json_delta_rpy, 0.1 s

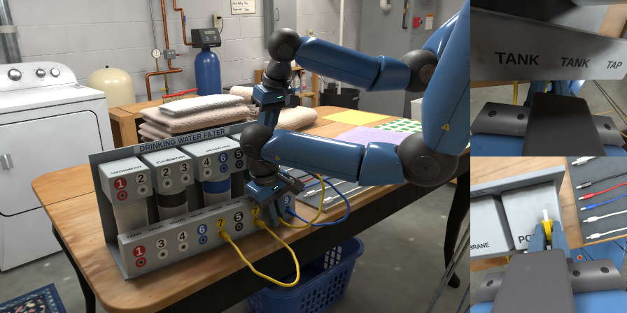R 567 180 229, 34 -10 -94, -28 -96 0, 14. L 474 262 40, 2 -31 -95, -27 -92 30, 14. Base. Camera -11 909 485, 65 -68 -33, -74 -67 -5

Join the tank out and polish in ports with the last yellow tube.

{"right": {"position": {"x": -1.0, "y": -0.2, "z": -5.0}, "grip": 0.00}, "left": {"position": {"x": 4.2, "y": -1.0, "z": 0.0}, "rotation": {"roll": -0.2, "pitch": -0.4, "yaw": -0.1}, "grip": 0.00}}
